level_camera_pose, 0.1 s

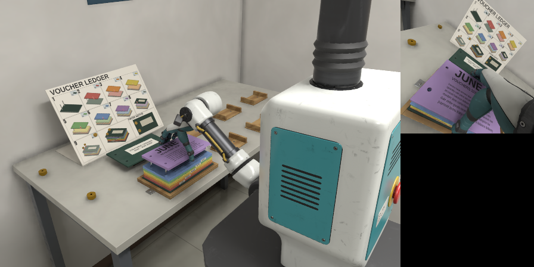R -94 559 968, -8 100 -2, -76 -5 65, 96, tips 15 -22 118, 21 115 120, 4 114 122, -12 114 118, -28 104 103. Base. Camera 651, -1 45 89, 100 2 0
R477640492492600498424495565096t500500500i500500500m500500500r500500500l500500500 B500500500

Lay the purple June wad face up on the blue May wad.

R477640492492600499425495566096t498521506i499480507m500490502r500494502l500500499
